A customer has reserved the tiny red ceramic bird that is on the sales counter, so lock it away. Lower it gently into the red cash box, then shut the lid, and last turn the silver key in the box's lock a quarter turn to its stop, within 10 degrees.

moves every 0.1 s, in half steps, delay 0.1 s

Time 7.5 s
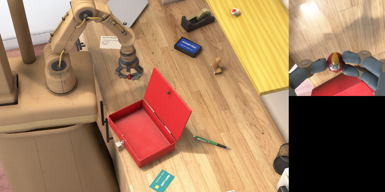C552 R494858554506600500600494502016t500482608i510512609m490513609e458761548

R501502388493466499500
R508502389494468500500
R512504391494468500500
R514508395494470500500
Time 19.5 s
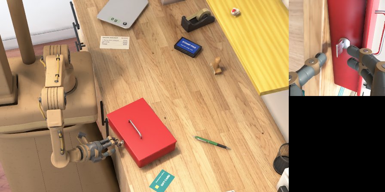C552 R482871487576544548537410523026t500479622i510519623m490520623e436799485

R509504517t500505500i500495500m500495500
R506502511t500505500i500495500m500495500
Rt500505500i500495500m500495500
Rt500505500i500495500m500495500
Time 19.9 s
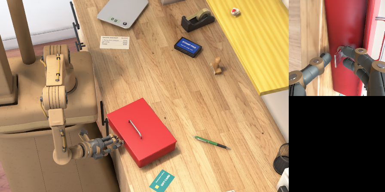C552 R483871490576544548537410523013t500486622i510513623m490514623e437798485

Rt500505500i500495500m500495500
Rt500505500i500495500m500495500
Rt500505500i500495500m500494500
R501500501503502503500t500501500m500496500
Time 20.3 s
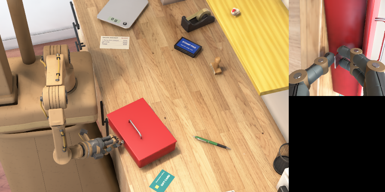C552 R483871490576544548537410523003t500491622i510508623m490508623e437798485

R501500501514508508500t500509495i500493496m500492496
R504500501526516516500t500520488i500486492m500484491
R504500501540524524500t500528480i500480488m500477486
R503498500553530531500i500482489
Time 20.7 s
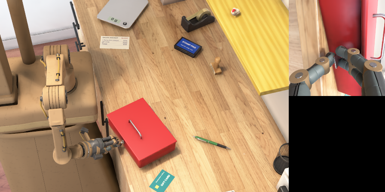C552 R483871490576544547544411511000t500493622i510505622m490507624e437798485

R504498498561534538500i500482490m500476486
R504498498565536542500
R504498498568538542500
R504498498568538542500
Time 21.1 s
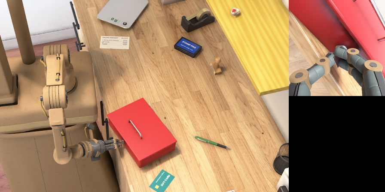C552 R483871490576543548562432462000t500493622i510504622m490507623e438798485

R504498498566538540500
R504500498565538542500
R503500497565538542500
R503500497561536538500t500526483i500484492
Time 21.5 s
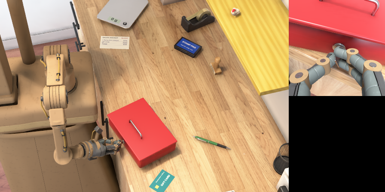C552 R484871490576543548560481422000t500494621i510503621m490507623e438798485

R503500497553532534500t500525483m500476485
R503500497546526530500
R503502497538520524500m500474484
R504502498527516518500i500487493m500472483
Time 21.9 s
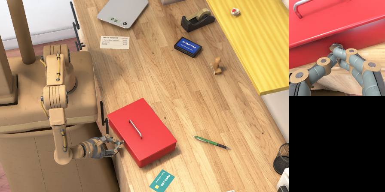C552 R484870489577543548538529412000t500495621i510502621m490509624e438798485

R503502500
Ri500489494m500470481
hold
hold
R503502500497498500500t500516492i500493497m500480491
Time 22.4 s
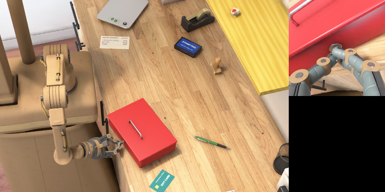C552 R484870489577543547530541414000t500495621i510501621m490511624e438798485

R503502500493496499500t500503499i500499500m500496499
R503502500490494496500t500499500i500501500m500501500
R503502500490494496500t500499500i500502500m500502500
R503502500491494495500t500499499m500502499
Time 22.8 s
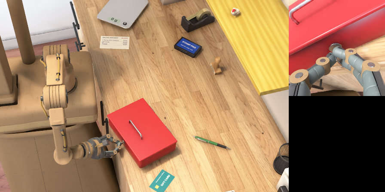C552 R484870489577543547533536413000t500493622i510502621m490511625e438798485

R503500500493496496500t500498499i500502499m500503499
R501494501494498497500t500492500i500510501m500506500
R501488501499498499500t500484500i500520501m500510499
R499482499500498497500t500481501i500522502m500514500
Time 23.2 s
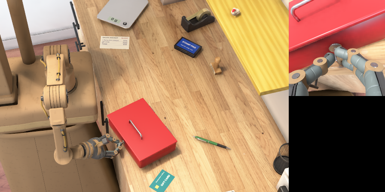C552 R484870489577544547537531412006t500490621i510505621m490514624e438797485

R496476496t500484501i500519501m500513499
R490466493
R484458491500498497500
R475452485
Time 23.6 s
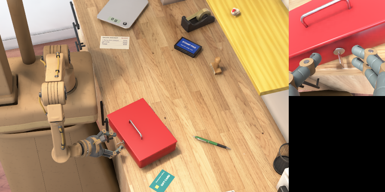C552 R483864488577543548538530412042t500471622i510527623m490528623e437793486

R471448481500500497500
R473452482497502497500
R477460487
R488476492
